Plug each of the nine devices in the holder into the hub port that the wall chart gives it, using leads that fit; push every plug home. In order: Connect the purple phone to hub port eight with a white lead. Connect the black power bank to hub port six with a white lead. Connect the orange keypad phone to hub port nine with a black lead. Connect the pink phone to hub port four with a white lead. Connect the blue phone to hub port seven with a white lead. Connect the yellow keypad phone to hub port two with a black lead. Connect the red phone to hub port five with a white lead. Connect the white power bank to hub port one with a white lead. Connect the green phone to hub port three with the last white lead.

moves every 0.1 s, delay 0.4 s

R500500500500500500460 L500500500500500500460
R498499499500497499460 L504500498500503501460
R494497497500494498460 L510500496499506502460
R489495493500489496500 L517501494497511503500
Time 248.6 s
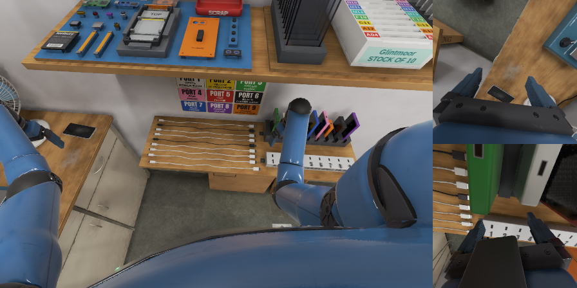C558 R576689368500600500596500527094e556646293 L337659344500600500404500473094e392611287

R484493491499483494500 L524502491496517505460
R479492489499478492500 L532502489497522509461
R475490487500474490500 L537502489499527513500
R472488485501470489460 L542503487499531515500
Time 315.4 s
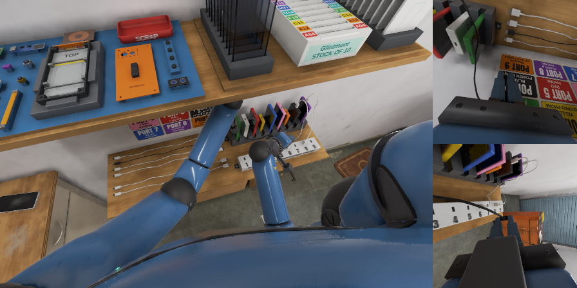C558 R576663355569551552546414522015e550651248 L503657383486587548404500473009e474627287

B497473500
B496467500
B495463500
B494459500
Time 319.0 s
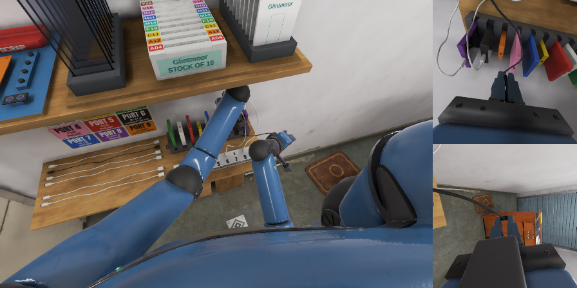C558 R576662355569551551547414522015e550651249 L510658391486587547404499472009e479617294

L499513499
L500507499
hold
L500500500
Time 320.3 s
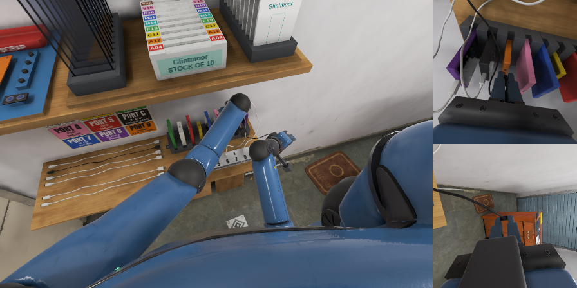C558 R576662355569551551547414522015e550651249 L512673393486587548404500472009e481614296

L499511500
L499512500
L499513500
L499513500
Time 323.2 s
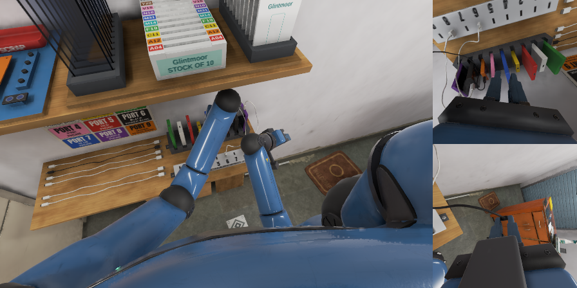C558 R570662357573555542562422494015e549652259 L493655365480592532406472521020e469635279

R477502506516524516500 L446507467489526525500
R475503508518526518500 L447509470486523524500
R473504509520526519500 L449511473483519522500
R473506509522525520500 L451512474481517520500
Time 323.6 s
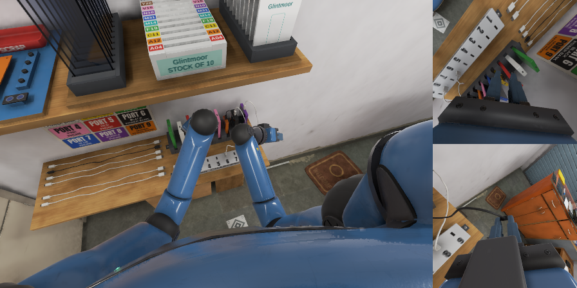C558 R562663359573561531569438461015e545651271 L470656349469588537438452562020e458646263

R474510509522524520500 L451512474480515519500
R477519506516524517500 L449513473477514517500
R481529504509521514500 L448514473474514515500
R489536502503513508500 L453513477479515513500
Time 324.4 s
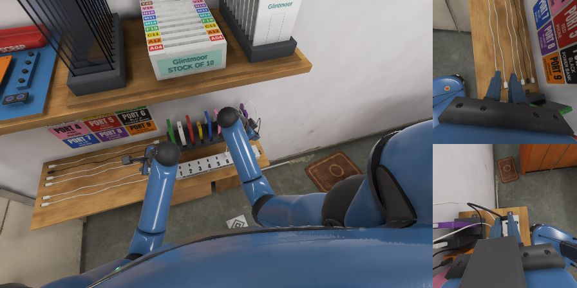C558 R541675365554582519530502405015e539649283 L425666325439577516509486599020e446651241

R500512500
R499506501
hold
R500500500
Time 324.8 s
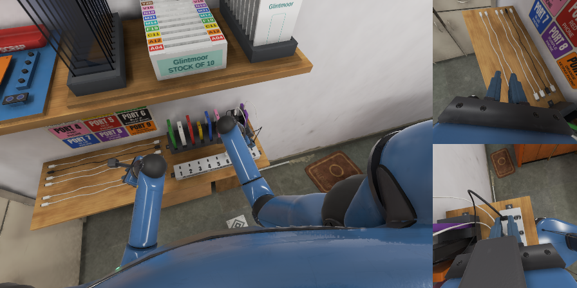C558 R541690365554583516527501404015e540649282 L414669320433572518526499597020e444652234

hold
hold
hold
R501500500
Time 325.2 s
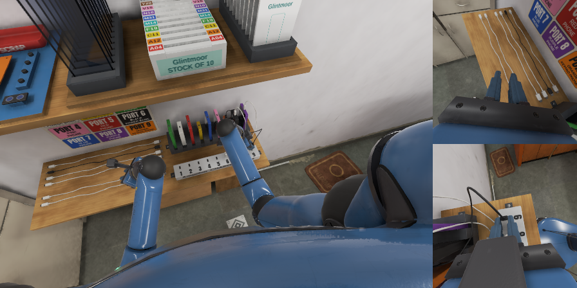C558 R541692365554583516527501404015e540649281 L414669319433572518526500597020e444652233

L501500500
hold
L500500500
hold
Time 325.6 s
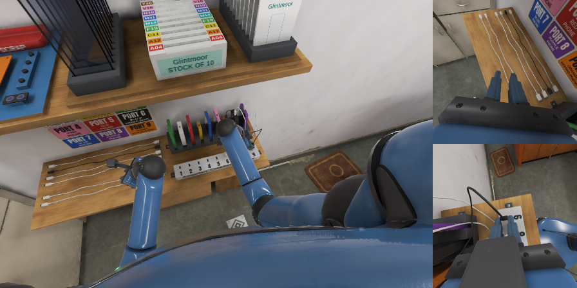C558 R541692365554583516527501404015e540649282 L414669320433572518526500597020e444652234

hold
R500503500
R500506500
R500506500
R500506499
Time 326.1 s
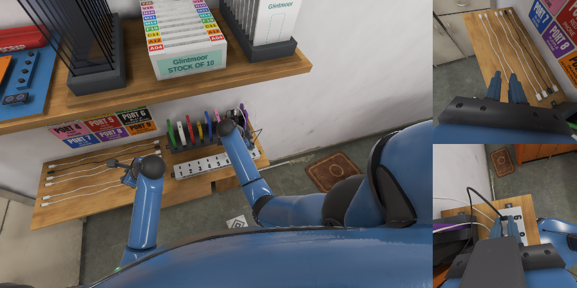C558 R541692365554583516527501404015e540649282 L414669320433572518526500597020e444652234

R500507499
R500507500
R501508500
R501510500
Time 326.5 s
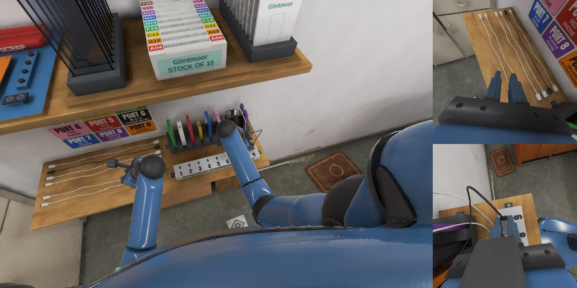C558 R541694365554583516527501404015e540649281 L414669320433572518526500597020e444652234

R501512500
R502513500
hold
hold
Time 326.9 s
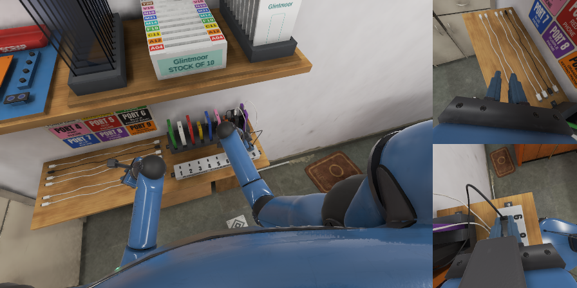C558 R542696366555582517527502404015e540649282 L414669320433572518526500597020e445652234

R501505500
R501502500499499501511
R501501500
R500499500499500501500
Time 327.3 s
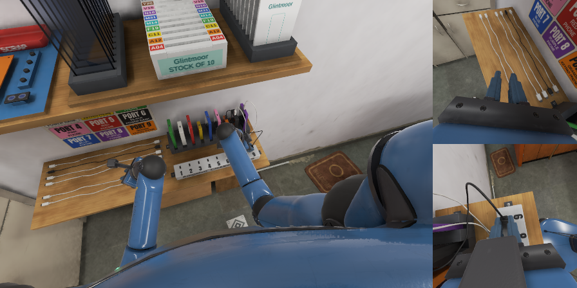C558 R542697366555582517527502404015e540649283 L414669320433572518526500597020e445652234

hold
hold
hold
R500499500
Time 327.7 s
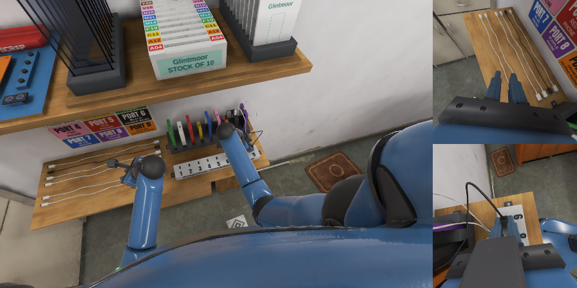C558 R541697365554582516527501404022e540649281 L414669319433572518526500597020e444652233

R498495499
R496489498
R493481497 L499500500
R490474496 L497500499500499501500
R486466494501499500500 L493501499500497502500
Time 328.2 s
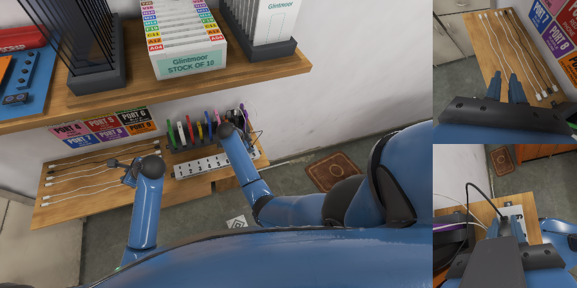C558 R541696365554583516527501404026e540649281 L414669320433572518526500597020e444652234

R484462492502495500500 L488502499500495502500
R482463491499483497500 L484503498500494503500
R482466490495470493500 L482503497500493504500
R485474490491465489500 L483503498500493504500
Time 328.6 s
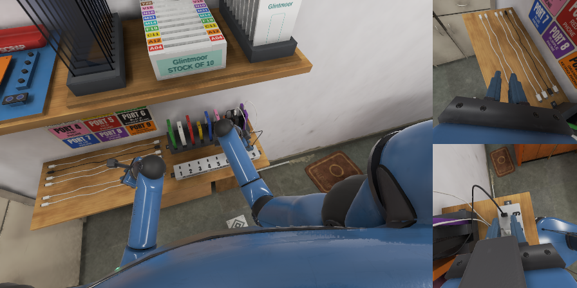C558 R537687363554583517528501404026e538649281 L413669319432571517525500597020e444652234

R489482490488465486500 L485502498500494504500
R491487492486467483500 L487502498500494503500
R492490494485468481500 L488502499500495503500
R492492494484470479500 L487502499500495503500
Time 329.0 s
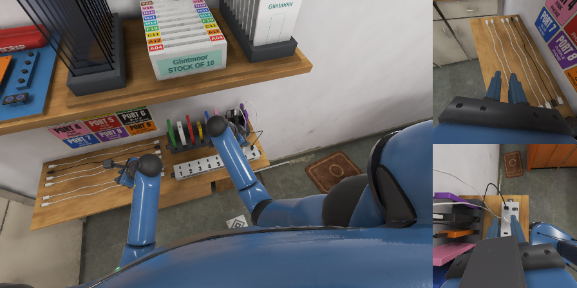C558 R530671359551580531557495418026e539650276 L406671319427568510515502599020e444652236

R492493494484471478500 L487502499501495503500
R491494495483472477500 L488502499500495502500
R491494496483473476500 L488502498500495502500
R490495498482475475500 L488502498500495503500
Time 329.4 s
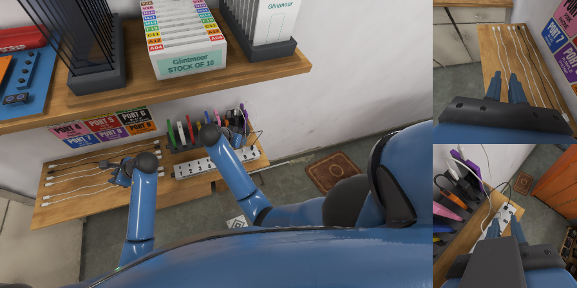C558 R525665356553574541583462460026e539651273 L399672318423564503506502600020e444652238

R490496498481476475500 L488502498500495503500
R489497499481476475500 L487502499500495503500
R488498499480477475500 L487502499500495503500
R487499500479478475500 L487503498500494503500
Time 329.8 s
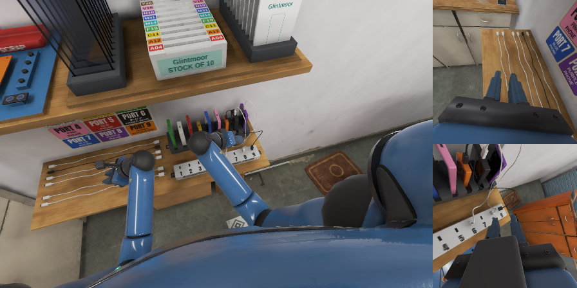C558 R521662354560565547570429509026e537651272 L394673318421561498498502600020e444652241

R486500500477478475500 L486503498500494503500
R486500501476478476500 L486502498500494503500
R485501501476478478500 L486502498500494503500
R485502501476479480500 L486502499500495503500
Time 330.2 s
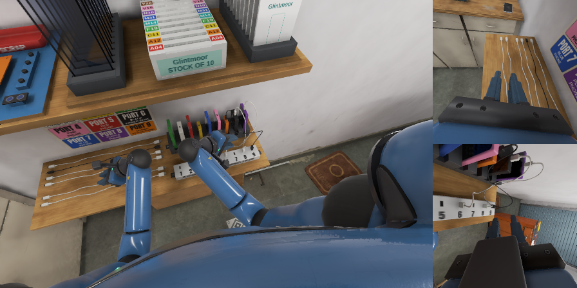C558 R516661353566555551528419552026e535650273 L388674317419558491490502599020e443651244

R485502501476480482500 L486502498500495503500
R487502500479482485500 L489502498500495503500
R490501500484484489500 L491501499500496502500
R494501501490488494500 L494501499500498501500
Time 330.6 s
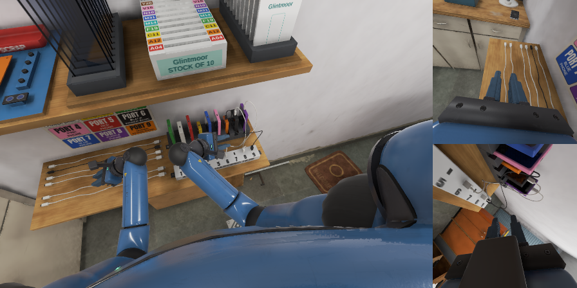C558 R509662354567551554479443579026e531649274 L381675316417554483480501598020e442651248

R496500501495492497500 L497500499500499501500
L500500499500499501500
R500500499 L500500500
R500500500500500500500
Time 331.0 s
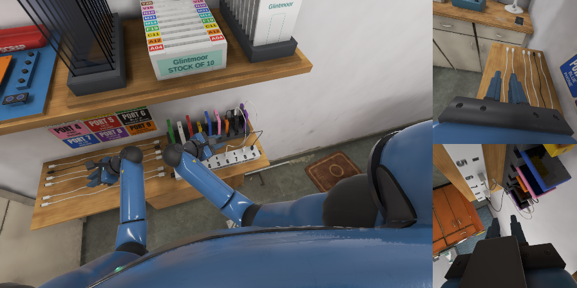C558 R504662354563553556448474582026e530649274 L377676316417551477474500597020e441650250

R500500500
hold
B500505500
B500513500
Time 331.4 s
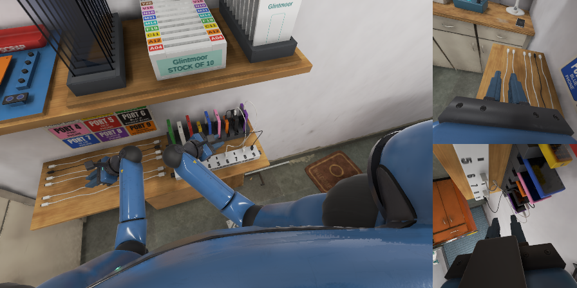C558 R503663354561554558444477580026e530649274 L376676316417550477473500596020e440650251

L499500499 B500523500
B500532500
B500539500
B500545500
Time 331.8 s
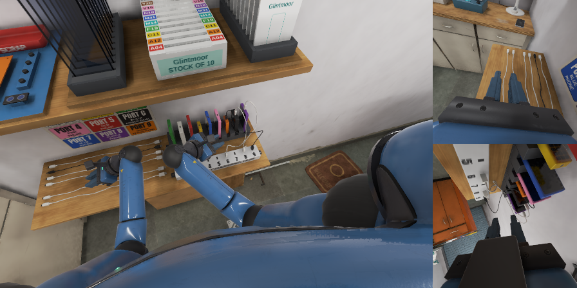C558 R503663354561554558444477580026e528649274 L375676315416550477473500596020e439650250

B500549500
B500552500
B500553500
B500552500
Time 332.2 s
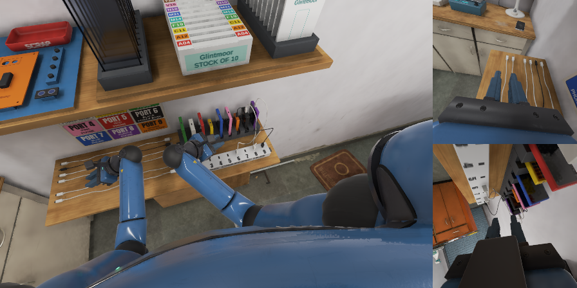C558 R503663354561554558444478580026e530649274 L376676316417550477473500596020e441650251

B500549500
B500546500
B500540500
B500532500
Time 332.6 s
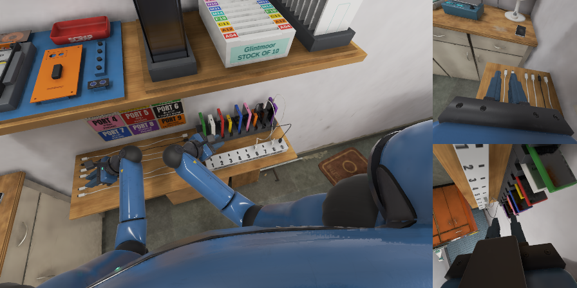C558 R503663354561554558444478580026e530649274 L376676316417550477473500596020e441650251

B500524500
B500515500
B500506500
hold
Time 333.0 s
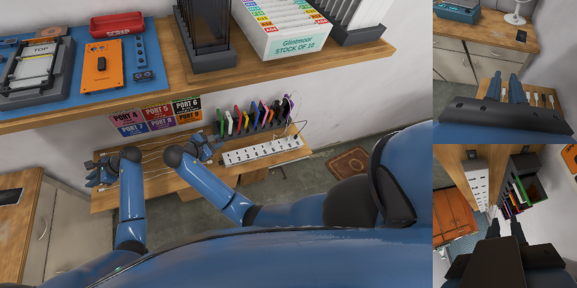C558 R504662354561554558444478580026e532649275 L377677316417550477473500596020e442650251

hold
R501505499499502500503 L501502500500500500507
R499511498498504499500 L499507499
R496521498496505498500 L498513499
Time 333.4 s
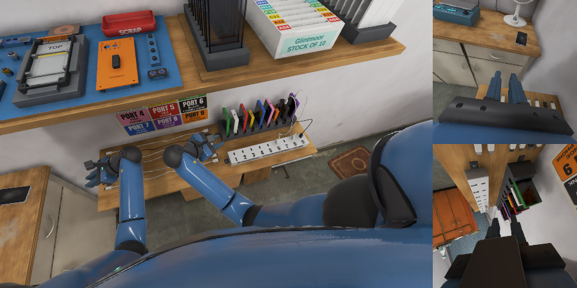C558 R504662354561554558444478580026e531649274 L376677316417550477473500596020e441650251

R495531497495506499500 L498518500
R496540497494508500500 L499522501
R497545497493509500500 L501524501
R497541497493510500500 L503523502
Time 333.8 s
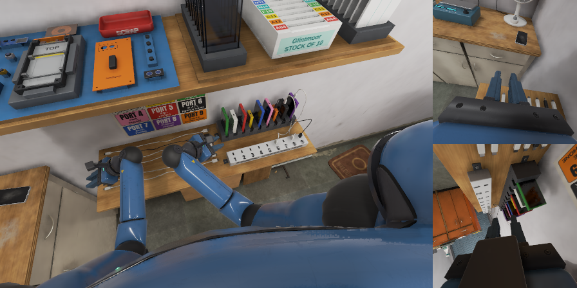C558 R503668354565555553448481583029e528649276 L376679315417550477473500596020e440650251

R496535498493510499500 L503522503
R495530500494510496500 L504521505
R495526500495510494500 L505521506
R496519501496506497500 L504516506
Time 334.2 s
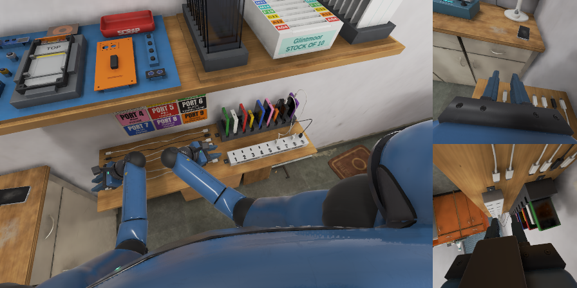C558 R501687352572558538460490591029e522646281 L376690316417550476473500596027e440650252

R498513501 L503511504
R500507500 L503505501
R500502499500500500500
hold
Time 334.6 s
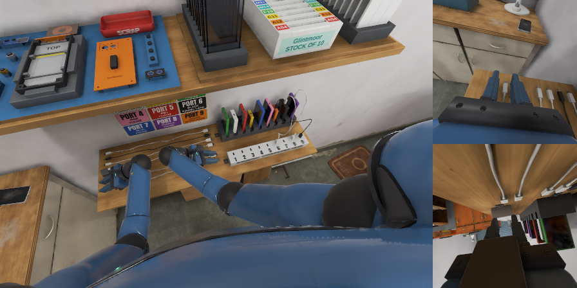C558 R500698353580556523472499596029e511638291 L378699318417550477473500596027e441649256

R500500500
hold
hold
R500500500 L499500501
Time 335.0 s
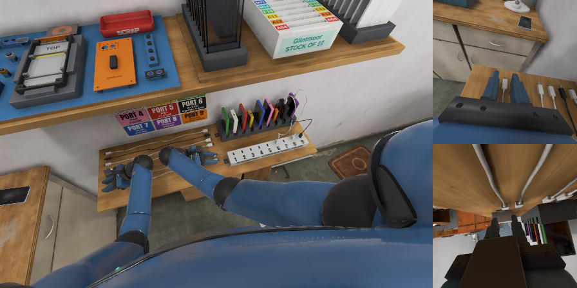C558 R499700353580556523473500596029e509637293 L378700319417550477473500596027e440648257

R500500500
hold
hold
R499501501500500500494 L499502500500500500492
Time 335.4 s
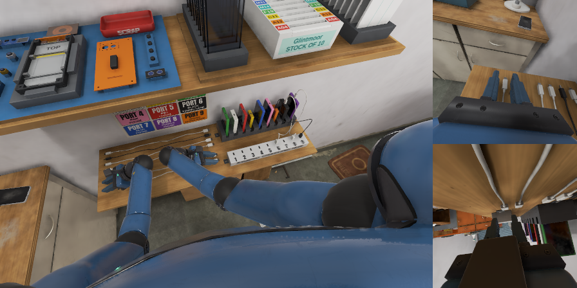C558 R499700353580556523473500596029e510637292 L378700319417550477473500596027e440648257

R499504501 L499504501
R499507502 L499506502
R499509503 L499509502
R499509502 L499510501
R499508500 L500508501
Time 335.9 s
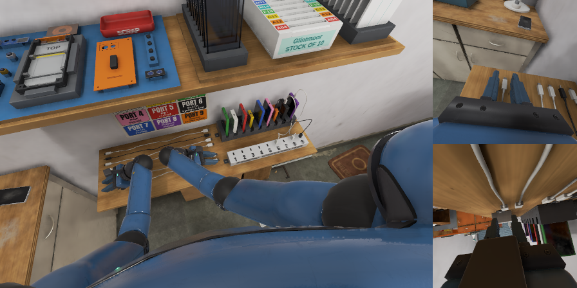C558 R499701353580556523472500596029e509637293 L378701319417550477473500596027e440648258

R500506500 L500506501
R500505500 L500505500
hold
hold
